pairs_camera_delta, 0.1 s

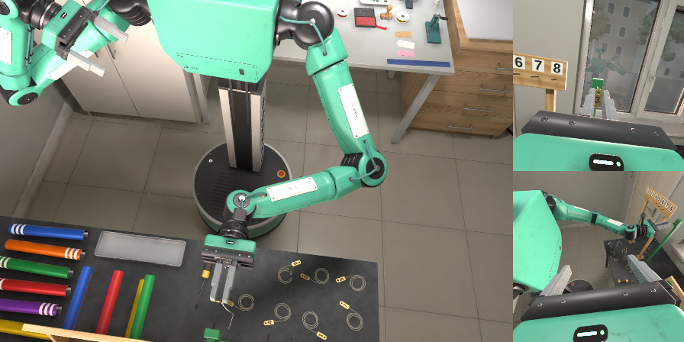R -320 -261 790, 82 44 36, -19 81 -56, 110. L -74 252 729, -16 78 -61, -99 -13 9, 14. Camera 1343, 0 -46 -89

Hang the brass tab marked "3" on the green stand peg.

R: position x=+0 y=+0 z=+0 | L: position x=+0 y=+7 z=-8 grip=-4
